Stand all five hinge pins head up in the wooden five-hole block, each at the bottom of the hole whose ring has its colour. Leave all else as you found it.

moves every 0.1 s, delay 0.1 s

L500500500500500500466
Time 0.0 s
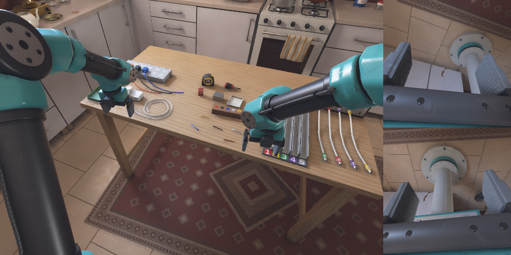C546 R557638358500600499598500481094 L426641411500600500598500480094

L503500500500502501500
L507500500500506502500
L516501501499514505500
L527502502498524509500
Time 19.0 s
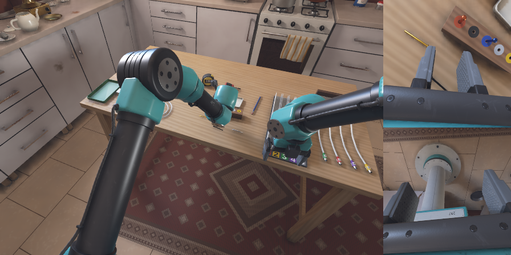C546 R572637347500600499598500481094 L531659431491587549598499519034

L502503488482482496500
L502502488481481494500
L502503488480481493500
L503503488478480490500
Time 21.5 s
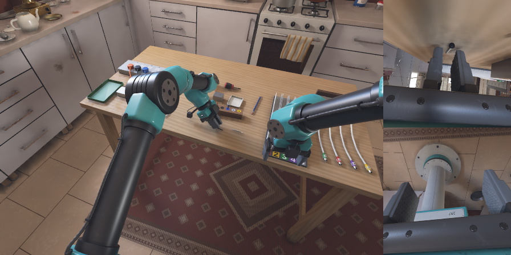C546 R572637347500600499598500481094 L532670418555577467552500586016

L500502500
hold
hold
L500500500500500500484
hold
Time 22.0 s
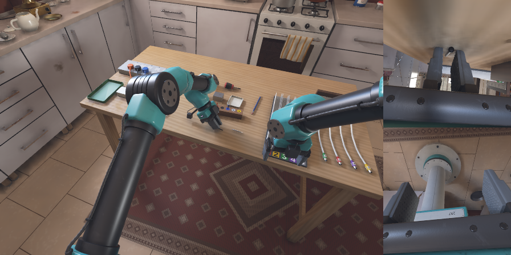C546 R572637347500600499598500481094 L532670418555577467552500586016

hold
hold
L500499500
L501494501501502501500
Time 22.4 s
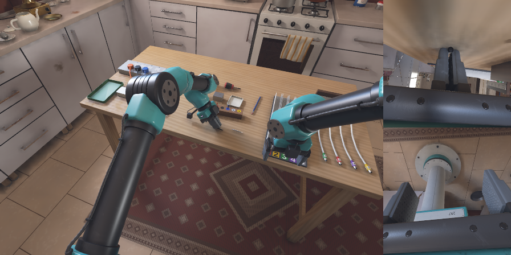C546 R572637347500600499598500481094 L532670418555577467552500586003

L502489503503505504500
L504486507508511512500
L505486510513517518500
L507487513518521520500
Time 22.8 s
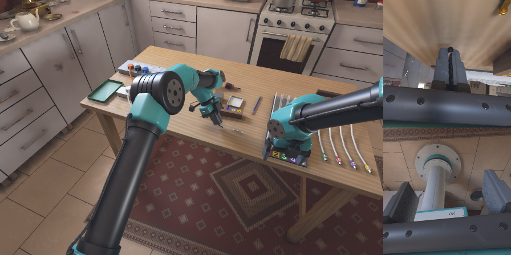C546 R572637347500600499598500481094 L533665420537588469565500576003

L506489514521522520500
L506491514523522519500
L504492515524522518500
L504493516526522515500
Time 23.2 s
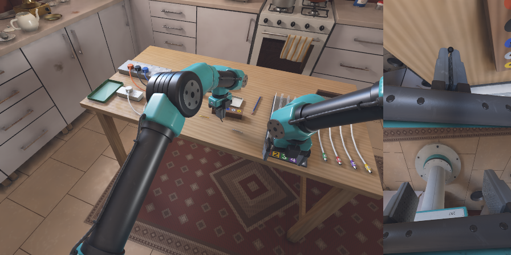C546 R572637347500600499598500481094 L535661427504600494586500551003

L504493517527523513500
L503495516525521510500
L503495515524519507500
L503496513522517504500
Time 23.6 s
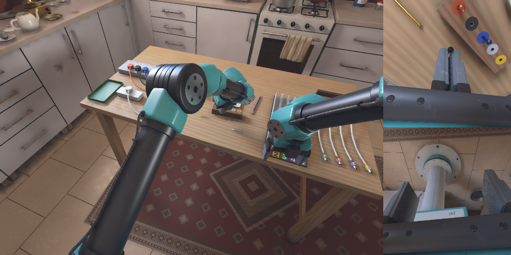C546 R572637347500600499598500481094 L536658434492594532597501523003

L503497512520516502500
L503498511518515501500
L503499510516513500500
L503500509515513500500
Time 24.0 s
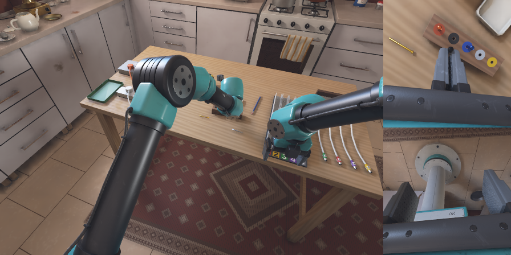C546 R572637347500600499598500481094 L538656440500580560600501499003

L502500509514512499500
L501501509513510498500
L501502507510508498500
L501503505507506498500
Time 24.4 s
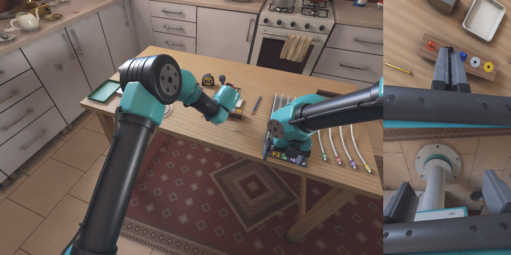C546 R572637347500600499598500481094 L539656443509569572599500487003

L501502503504504499500
L500502501
hold
hold
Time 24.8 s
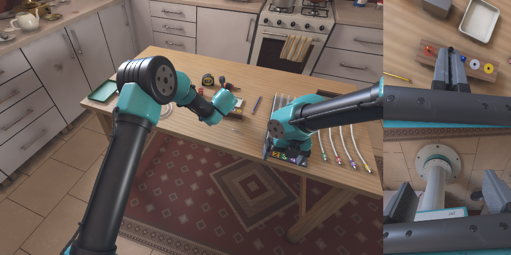C546 R572637347500600499598500481094 L539657443512567574599500483003

hold
L500502500
L500504500
L500505501
L500505500
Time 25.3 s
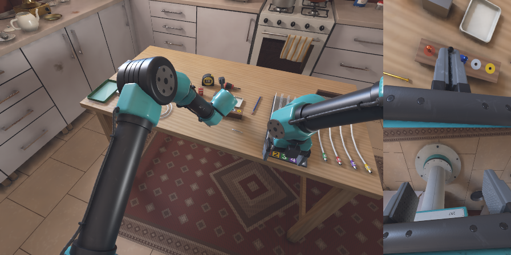C546 R572637347500600499598500481094 L539658444512567574599500483003

L500505500
L501505500
L500505500
L500505500
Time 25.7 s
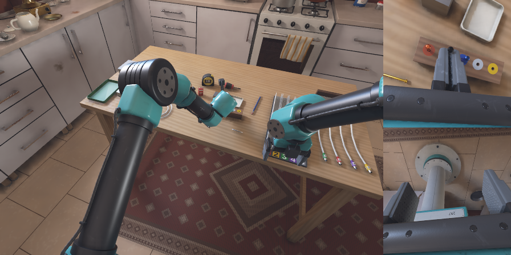C546 R572637347500600499598500481094 L539660444512567574599500483003

L500504500
hold
hold
L500500500500500500510
hold
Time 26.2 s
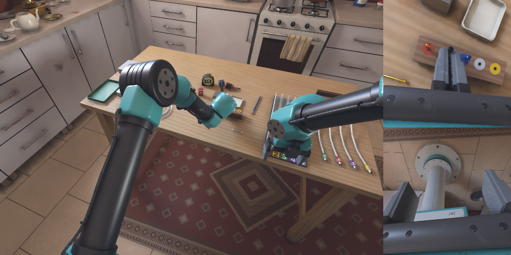C546 R572637347500600499598500481094 L539661444512567574599500483003

hold
hold
L500499499
L499495494
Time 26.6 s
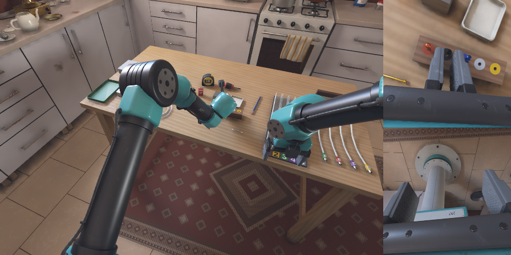C546 R572637347500600499598500481094 L539661444512567574599500483013

R499500501500501500500 L494488489500500501500
R496501506500504501500 L479478486499496505500
R490502514500508503500 L464471485497492508500
R480505527500517505500 L455467486494490510500
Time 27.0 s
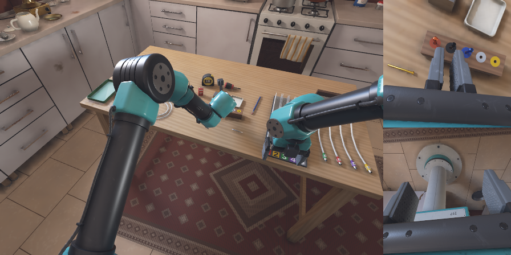C546 R571637349499600499597501477094 L533654439506568573599505487013

R472507539499524507500 L449468488490490511500
R469508545499527508500 L448469490487492509500
R467508548499528509500 L448469490485494506500
R467508549498528510500 L448470491483496504500
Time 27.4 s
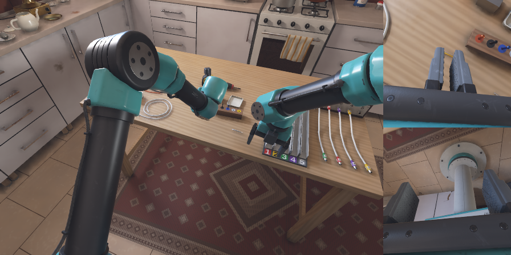C546 R559640366488599501582510444094 L511640434488578562599517498013

R468508549498527510500 L450472492482498501500
R469508548498526511500 L453474493483501498500
R468509550497526512500 L455475494484503495500
R470509550496525512500 L460479494486504493500
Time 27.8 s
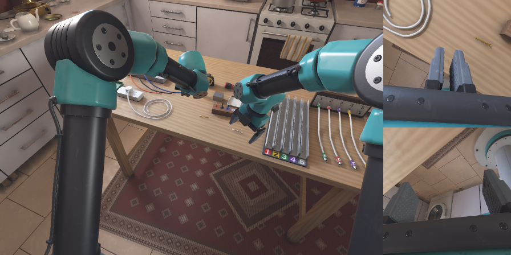C546 R545644388474596504550517415094 L489628430488591540599515494013

R470509550496525513500 L465483496488505492500
R471510550495525514500 L473488497492505493500
R471511550495524514500 L481493498495504494500
R472513550495523515500 L489498499496503496500
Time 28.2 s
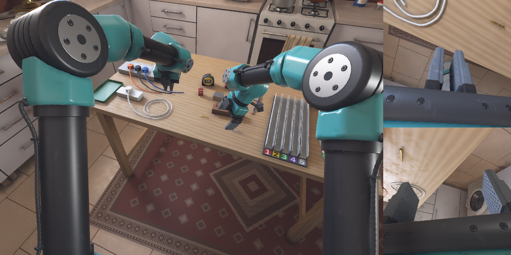C546 R531648410458590510511516402094 L476622429501596527599503485013

R473514549494522516500 L495500500
R476516545494519515500 L498501500
R479516538495515513500
R485517529496512510500
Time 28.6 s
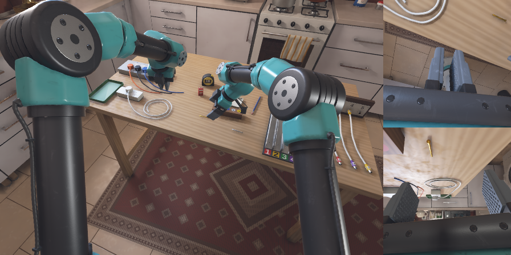C546 R520655431444581517478505403094 L474622428504597524598500483013

R492515517498507507500
R497510509500504504500
R499506503
hold
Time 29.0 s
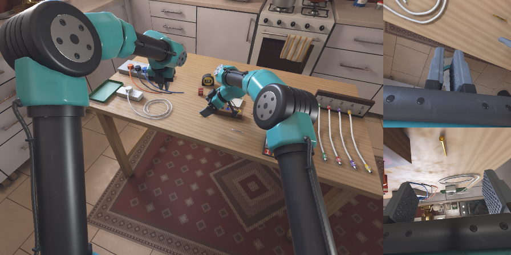C546 R516660437439576521468500405094 L474622428504597524598500483013

hold
hold
R501500500500500500460
R500501500500500500460
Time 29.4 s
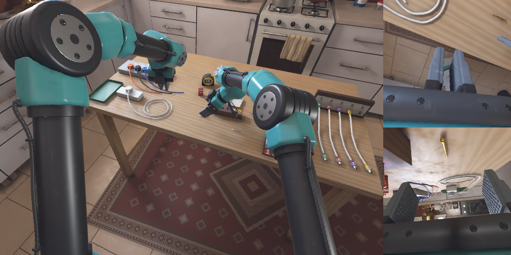C546 R516661437439576521468500405092 L473622428504597524598500483013

R500502500500500500460
R500505499500500500460
R500508499500501500460
R499511499500501500460
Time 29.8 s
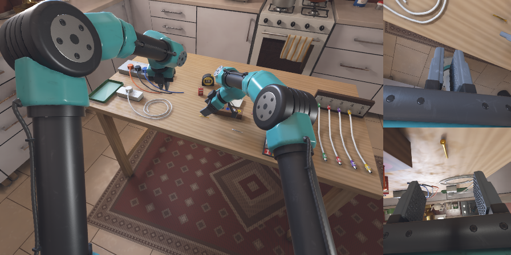C546 R516663437439576521467500406056 L473622428504597524598500483013

R499512499500501500460
R499512499
R499511499500501500500
R500511500
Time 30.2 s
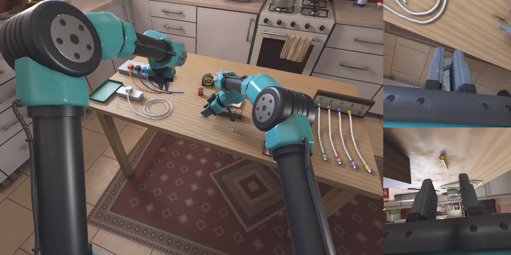C546 R516668437439576522466500406025 L473622428504597524598500483013

R500510500
R500508500
R500506500
R500504500
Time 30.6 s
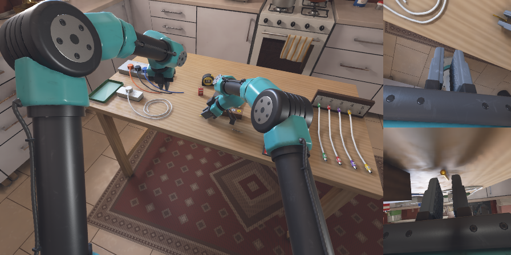C546 R516672437439576522466500406016 L473622428504597524598500483013

R500502500
hold
hold
R500500500500500500484
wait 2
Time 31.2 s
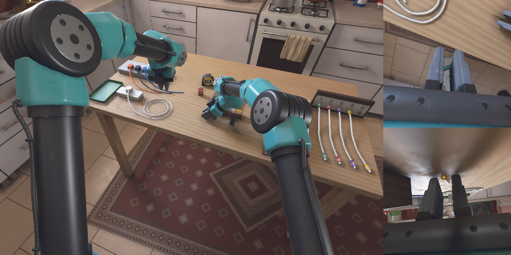C546 R516672437439576522466500406010 L473622428504597524598500483013

hold
R500499500500500499500
R501493500500500498500
R502487500500498495500
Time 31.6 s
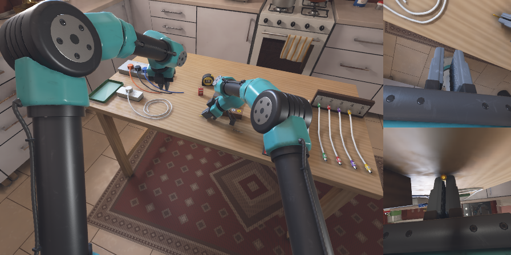C546 R516672436440577522466500406003 L473622428504597524598500483013

R508482500501494485500
R514480500502490475500
R518481500503487470500
R519485500504486468500
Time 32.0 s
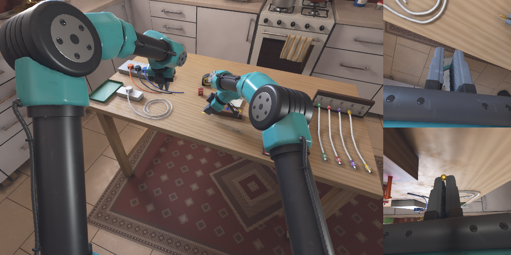C546 R520664436459590518478510403003 L473622428504597524599500483013

R520486501506485468500
R521488500507483469500
R522490500507481471500
R524491500508480472500
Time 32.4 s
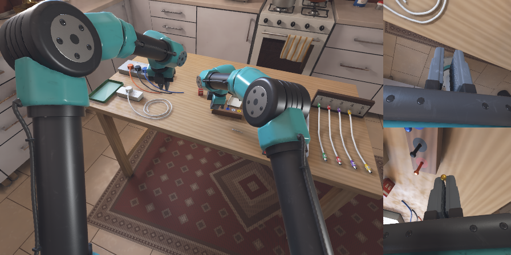C546 R529658437498598521509521403003 L473622428504597524598500483013

R525492500509479473500
R525492500509477474500
R526493500508476476500
R526493500508475478500
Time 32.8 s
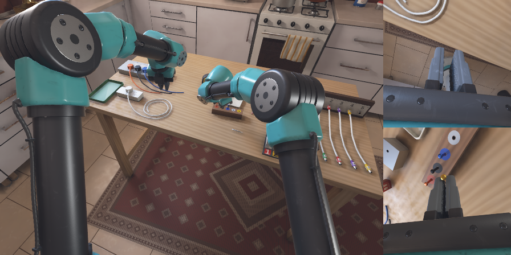C546 R540655437526589538549521416003 L473622428504597524598500483013

R526494501508473480500
R526497501508473482500
R525499501507474485500
R522501502505476487500
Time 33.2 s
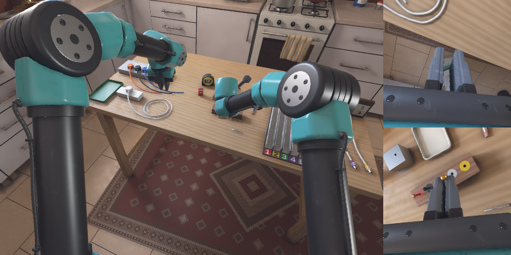C546 R551653437531574559582510444003 L473622428504597524598500483013

R517504501504480490500
R513507501503486494500
R508507501502492497500
R503506501
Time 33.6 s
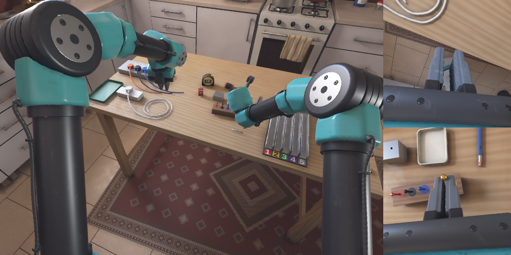C546 R558655437523568570595501468003 L473622428504597524598500483013

hold
hold
hold
hold
R500501500
